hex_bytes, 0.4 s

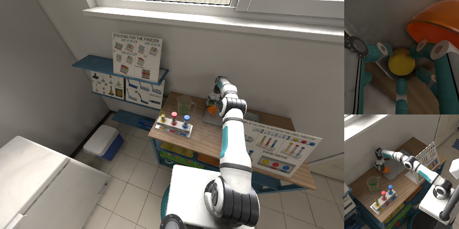R 369 783 730, 0 100 0, -95 0 31, 48, tips 0 -35 146, 29 -9 146, 18 25 146, -18 25 147, -54 -18 147. Base. Camera 819, 0 79 61, 100 0 0

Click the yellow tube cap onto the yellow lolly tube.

7F87FE8827FB7EB800B20800800800800800800800800800800800800800800800800800800
